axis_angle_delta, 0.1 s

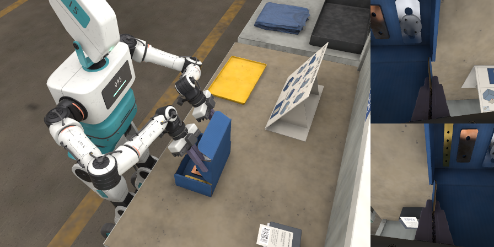R 540 -127 174, 57 -12 -82, 20 98 0, 2. L 548 88 174, 58 7 -81, -12 99 0, 2. Base. Camera 794 -794 1187, -29 62 -73, 93 36 -7

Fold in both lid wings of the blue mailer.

right position: 0.0 -0.5 -0.2; rotation: 0.00 0.00 1.00 10.0; gripper: 0.1
left position: -0.1 0.5 -0.1; rotation: -0.01 0.05 -1.00 9.5; gripper: 0.0
base: 0.0 0.0 0.0
